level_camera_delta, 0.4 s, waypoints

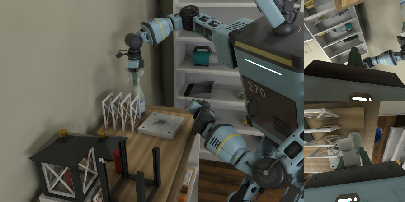R -107 584 1390, -1 100 0, 12 0 99, 33. L 183 613 1182, 5 8 100, -82 -57 9, 0. Base. Camera 783, -2 45 89, 100 5 0

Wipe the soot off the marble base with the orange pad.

R500500500500500501529 L500500500 B500500500
